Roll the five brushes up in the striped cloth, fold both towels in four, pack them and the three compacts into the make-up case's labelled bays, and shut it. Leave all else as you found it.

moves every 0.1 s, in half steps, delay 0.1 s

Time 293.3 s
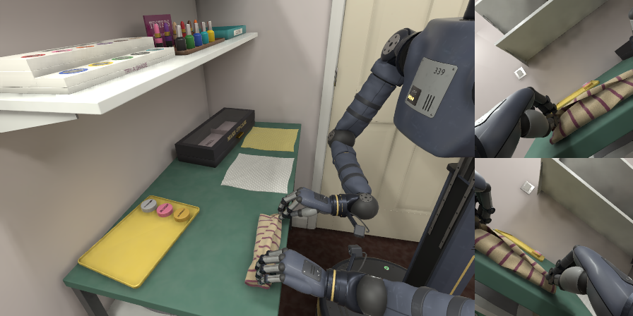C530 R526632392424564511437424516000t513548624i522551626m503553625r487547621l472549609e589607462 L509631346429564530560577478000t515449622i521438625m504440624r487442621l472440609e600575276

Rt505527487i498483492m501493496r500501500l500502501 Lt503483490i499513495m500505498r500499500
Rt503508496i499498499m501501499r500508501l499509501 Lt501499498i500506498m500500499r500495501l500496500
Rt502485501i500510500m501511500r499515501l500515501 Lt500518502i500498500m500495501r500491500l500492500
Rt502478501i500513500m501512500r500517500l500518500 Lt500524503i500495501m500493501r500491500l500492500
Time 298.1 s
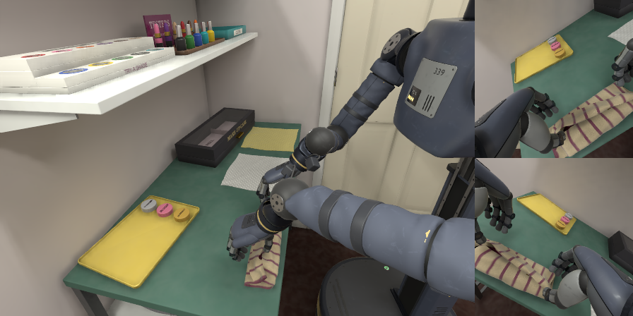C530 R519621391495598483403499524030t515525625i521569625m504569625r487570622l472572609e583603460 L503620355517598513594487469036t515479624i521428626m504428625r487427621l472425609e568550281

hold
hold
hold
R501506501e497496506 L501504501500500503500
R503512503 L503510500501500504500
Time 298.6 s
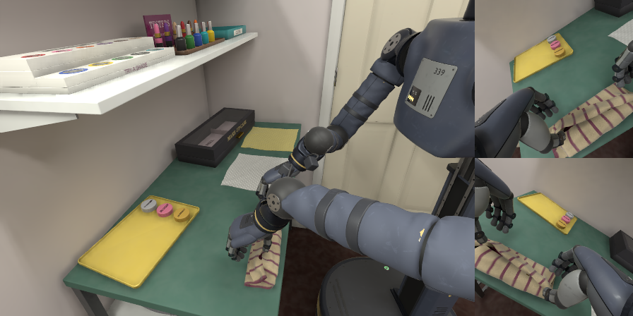C530 R519621391496598483403500524030t515525625i521569625m504569625r487570622l472572609e582603460 L503620355518597513594486469036t515479624i521428626m504428625r487427621l472425609e567550281

R503518506 L503514500501498507500
R504522504 L503516500503498508500
R503524503 L503518500504498510500
R503524503 L504518499503498508500
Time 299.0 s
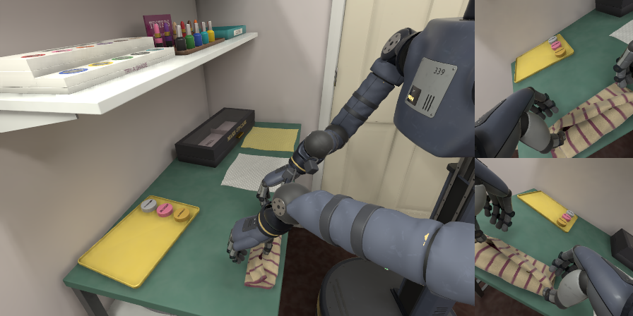C530 R520625392496598483403500524030t515525625i521569625m504569625r487570622l472572609e584604462 L503623355513598514595492470036t515479624i521428626m504428625r487427621l472425609e569552280

R503522503 L504516501503498508500
R503518503 L504512501503500508500
R503514503 L503510500501500507500
R503508503 L501508499
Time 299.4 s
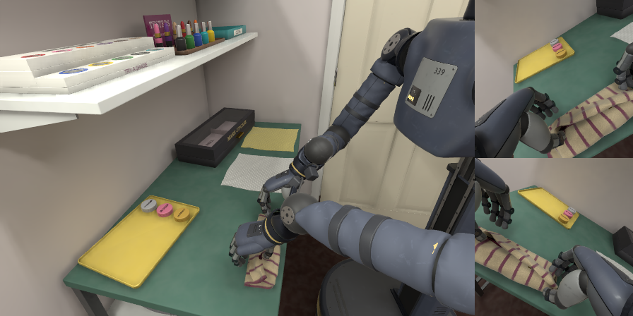C530 R520629393496598483403500524030t515525625i521569625m504569625r487570622l472572609e586605463 L503627356507598516595498470036t515479624i521428626m504428625r487427621l472425609e571554280

R501504501
hold
hold
hold
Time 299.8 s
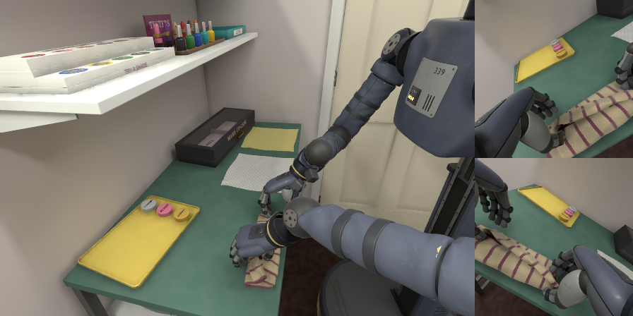C530 R521630393496598483403500524030t515525625i521569625m504569625r487570622l472572609e586605463 L503628355506598517596499471036t515479624i521428626m504428625r487427621l472425609e571555280

Rt500507500i500495500m500495500r500494500l500495500 Lt500495500i500507499m500505500r500505500l500505500
L503500500
Ri500494500m500495500r500494500l500495500 Lt500495500i500506500m500505500l500505500
Rt500506500i500494500m500495500r500494500l500495500 L504500499t500496500i500504500m500505500r500505500l500505500
Rt500505500i500494500m500495500r500494500l500495500 Lt500496500i500504500m500505500r500505500l500505500
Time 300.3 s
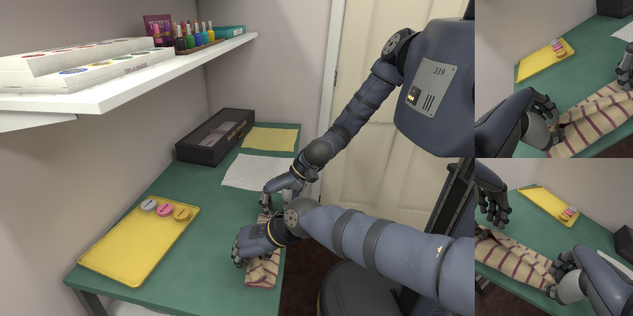C530 R521630393496598483403500524018t515531625i521564626m504564625r487564622l472566609e586605463 L504628355506598517596499471025t515474624i521434625m504433625r487432621l472430609e572555280

Rt500505500i500494500m500495500r500494500l500495500 L504500499t500496500i500505500m500505500r500505500l500505500
Rt500506500i500494500m500495500r500494500l501495500 Lt500496500i500505500m500505500r500505500l500506500
Rt500506500i500494500m500495500r500494500l501495500 L503500500t500496500i500505500m500505500r500505500l501506500
Rt500506500i500494500m500495500r500494500l500495500 L504500499t500496500i500505500m500505500r500505500l501506500
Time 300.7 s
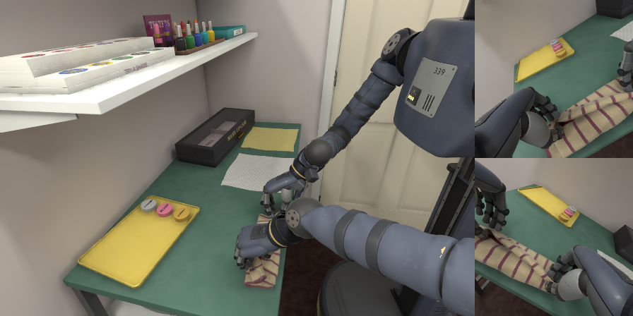C530 R521630393496598483403500524005t515537625i521557626m504558625r487556622l472560609e586605463 L504628355506598517596499471014t515469624i521440625m504439625r487438622l472437609e572555279

Rt500507499i500493499m500495500r500494500l500495500 Lt499496500i500505500m500505500r500505500l500506500
Rt500507499i500493499m500495500r500494500l500495500 Lt499496500i500505500m500505500r500505500l500505500
Ri500493498m500494500r500495499l500495500 Lt500496500i500506500m500505500r500505500l500505500
Rt500503499i499497499m500494499l500495500 Lt500495500i500506500m500505500r500505500l500506500
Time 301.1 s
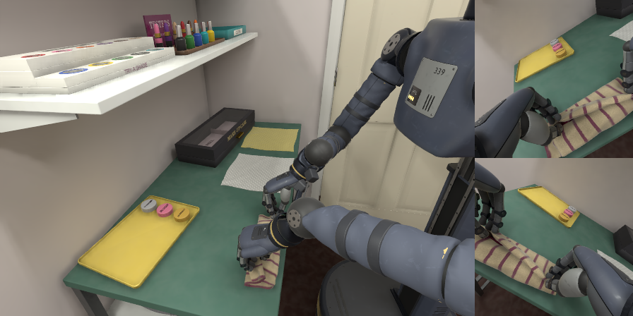C530 R521630393496598483403500524000t515540626i522554627m504553626r487549622l472554609e586605463 L505628355506598517596499471004t515464624i521446626m504445626r487444622l472444609e573555279

Rt500505498i499495498m500499499l500496500 Lt500495500i500506499m500505500r500505500l500506500
Rt501513496i498491497m500497498 Lt500495500i500505499m500506500r500505500
Rt502521493i499488496m500496497 Lt500493500r501505500
Rt503525490i498485494m501494497 Lt501494499m500502499
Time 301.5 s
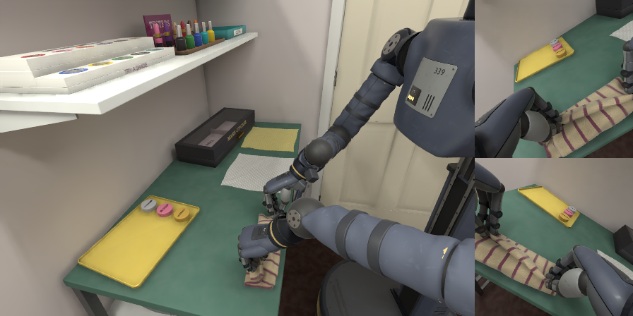C530 R521630393496598483403500524000t515540626i521553626m504551626r487547621l472549609e586605463 L505628355506598517596499471000t514463625i522449626m504450626r487450622l472450609e572555279

Rt503525490m501494497 Lt501487496i499508497m500504497
Lt502480492i498512495m500506496r500501500
Lt503476490i498515494m501508496
hold
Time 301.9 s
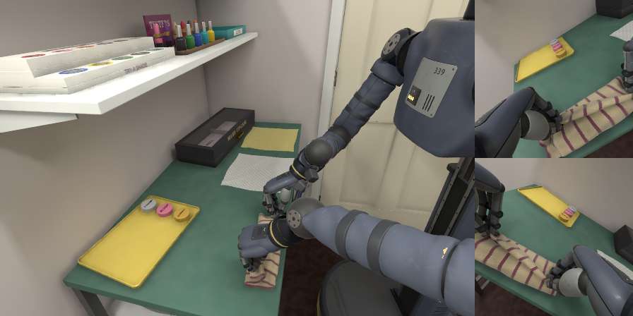C530 R521630393496598483403500524000t513541625i519554626m504552626r487547621l472549609e586605463 L505628355506598517596499471000t514461625i522450626m503451626r488453622l472451609e572555279

R500498500 L500498500
R499496501500500497500 L499498501i494508496
R496494501 L496496501500500497500
R492492503499500496500 L493496501499500496500
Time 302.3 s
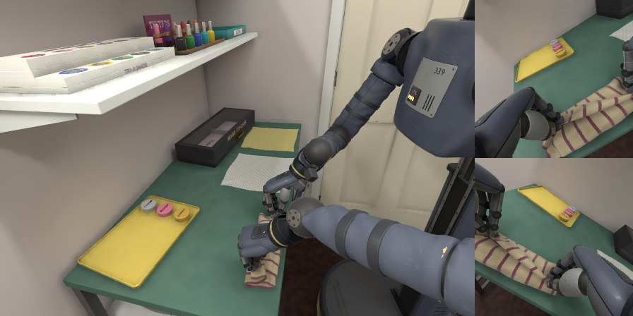C530 R520629393497598483403501524000t513541625i519554626m504552626r487547621l472549609e586605463 L505627355506598517596499471000t514459625i523454624m504450626r488453622l472451609e572555279

R489492503499498493500 L493494501497500494500i497510495
R489490503499498493500 L493494501497502494500i498512495
R490490501499500493500 L493494501499502493500
R492492503 L493496501
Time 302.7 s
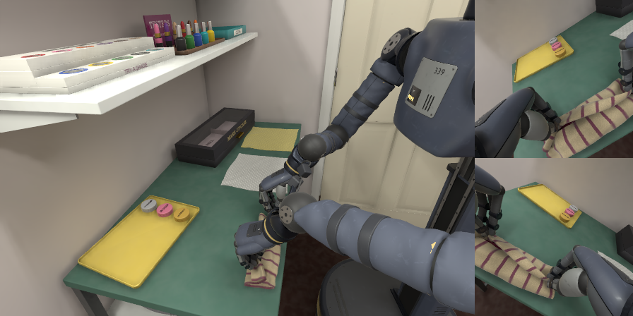C530 R518628393501598482403505523000t513541625i519554626m504552626r487547621l472549609e584604462 L504626356510598515595495470000t511459624i518450625m504449627r488453622l472451609e570554280

R492492503499498496500 L494496500499500496500
R494494503 L497498500
R497496503 L497498500
L497500500499500499500
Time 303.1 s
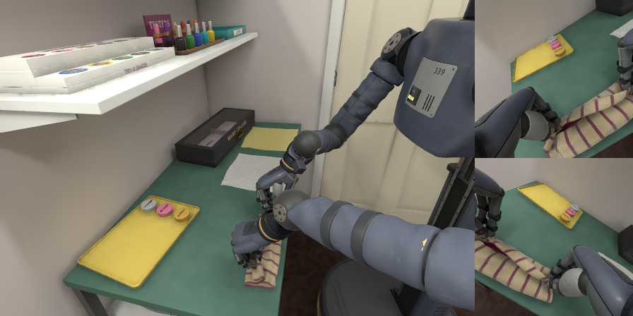C530 R517626394504598481403508522000t513541625i519554626m504552626r487547621l472549609e582603462 L502626356513598515595492470000t511460624i518451625m504449627r488453622l472451609e568553281

hold
hold
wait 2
R496496501501500499500 L499496499500500503500
R492490503500500497500 L494494500
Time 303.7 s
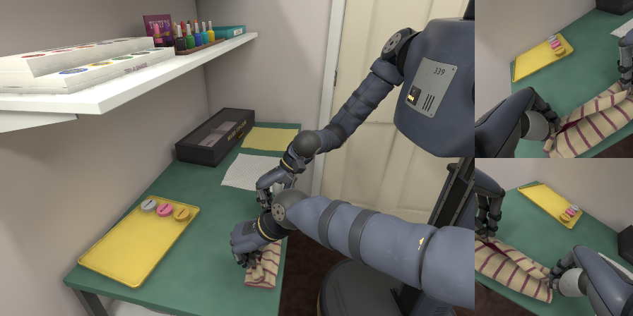C530 R517626394504598481403508522000t513541625i519554626m504552626r487547621l472549609e582603462 L502626356514598514595491470000t511460624i518451625m504449627r488453622l472451609e568553282

R486484506500500497500 L493494501500498506500
R484482507501500496500 L490494501501496507500
R482482507501500496500 L490496501501496507500
R482486507500498494500 L489496503500498506500e496496501
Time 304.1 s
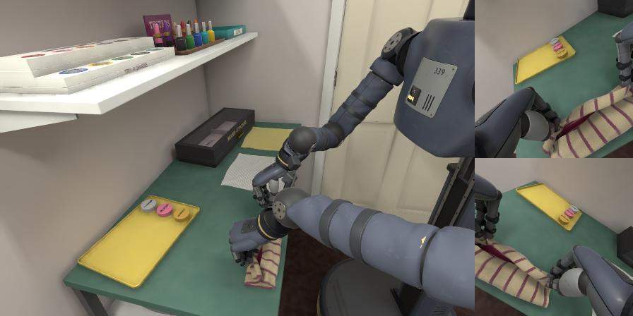C530 R514623395507598482403511522000t513541625i519554626m504552626r487547621l472549609e578600460 L500624356509598515596496471000t511460624i518451625m504450627r488453622l472451609e568553282

R480490509 L489498503499498507500
R479494510500500494500 L487498501500498508500
R477498509500500494500 L487502501501498507500
R477500509500498494500 L487504501500498506500
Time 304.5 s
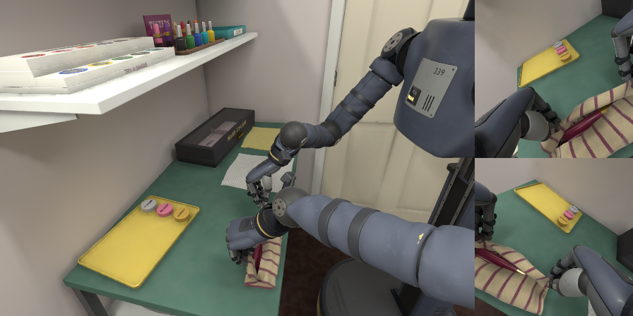C530 R509621396510598482403514522000t513541625i519554626m504552626r487547621l472549609e575598460 L498624357504599515596501472000t511460625i518451625m504450627r488453622l472451609e568554282

R477504509499498493500e483486503 L487506501500498506500
R476504510499500493500 L487506501500496506500
R476506513499500493500 L487506501500496506500
R477506511500498492500 L487506501500498508500
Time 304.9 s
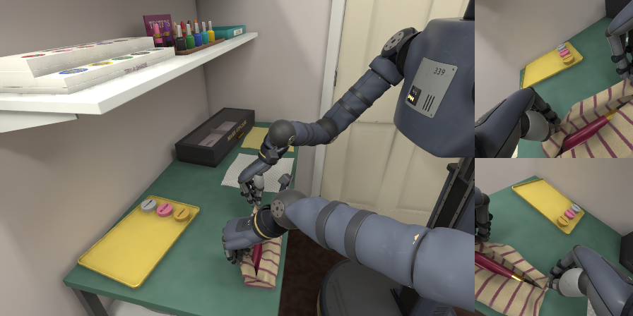C530 R505622398516597481404520521000t513542625i519554626m504552626r487547621l472549609e572595460 L495625358500599516597504475000t511461625i518452625m504450627r488453622l472451609e567555283

R477506511500498492500 L487508501500498508500
R477508511500500492500 L487510499500498506500
R477510511499500493500 L487510499500498506500
R480512511499500493500 L487510499499498507500
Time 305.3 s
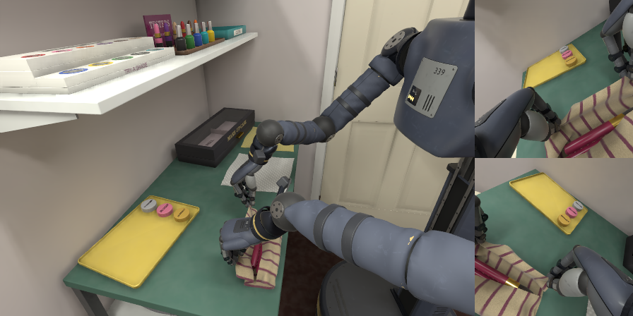C530 R501623399521596481405525520000t513542625i519554627m504552626r487547621l472549609e569593459 L492626358495599516597509476000t511460625i518454624m504449627r488453622l472451609e567557284

R483516511500498492500 L487512499499496507500
R480516511501498493500 L486512497499496507500
R480518511501500493500 L486514497499498507500
R482520513501500493500 L486514497499498507500
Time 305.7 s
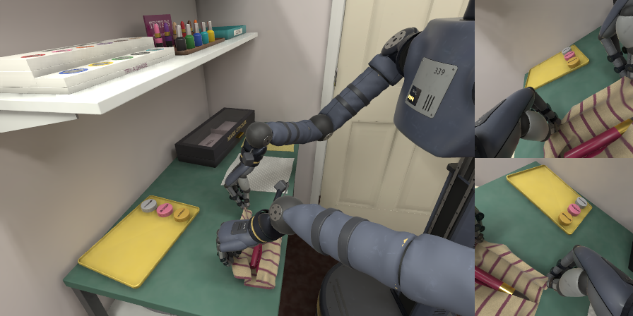C530 R497626401527594481407531518000t513542625i519554627m504552626r487547621l472549609e567591457 L489628359490598516596514477000t510460624i518454624m504449627r488453622l472451609e567560286

R482520513501500493500 L486514497500498508500
R483518511500500494500 L487514496499498510500
R484520510501500496500 L486516494499498510500
R485520513503500497500 L483514497499498510500
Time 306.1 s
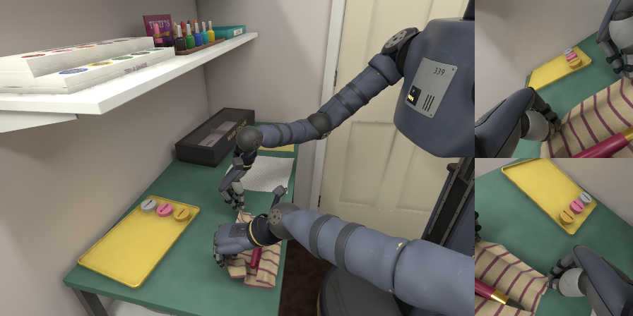C530 R493630402532593480408535518000t513542625i519554627m504552626r487547621l472549609e565589455 L487631360484597516596519478000t510460625i518455624m504449627r488453622l472451609e567564288

R482516513503500497500 L480510497500498508500
R480510514 L482510496499498507500
R480506511e487484504 L480506494500498506500
R482506513e486484509 L482504496499498504500
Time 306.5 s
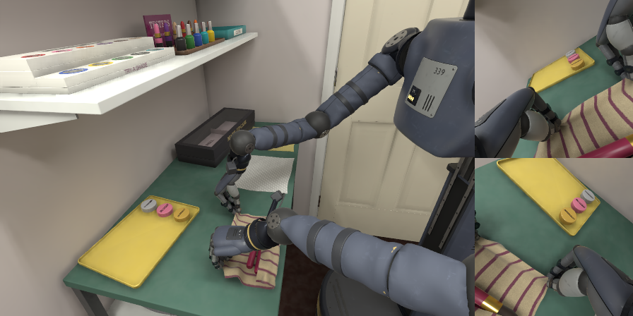C530 R490633403534592481409537518000t514542625i519554627m504552626r487547621l472549609e562585454 L482633361478596517594525479000t510461625i518455624m504449627r488453622l472451609e567568290

R485504513e489486509 L483502494r500502499
R489502511e492488509 L486502494499500501500
R493502510 L491500494499500501500
L497502492
